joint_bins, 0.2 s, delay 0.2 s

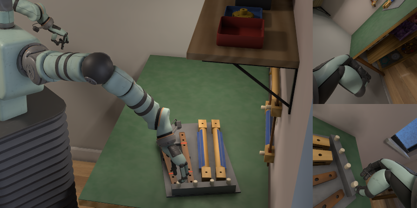R joints 2 113 -49 101 77 -58 142, 249 -684 79, 0 0 -100, -13 -99 0, 25, tips 13 20 104, 20 58 105, 5 58 105. L joints 54 102 -65 133 83 -37 32, 392 289 157, 0 0 -100, -83 56 0, 0, tips 18 -37 68, 15 -39 104, 5 -37 63. Torso joints 261. Base. Camera -552 -1535 1084, 54 65 -53, 76 -64 -1

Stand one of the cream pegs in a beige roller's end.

128 121 128 125 123 125 130 40 128 131 128 128 125 128 128 125 128 128 128 128 128 128 128 127 0 128 128 128 128 128 128 128 128 128 128 128 128 128
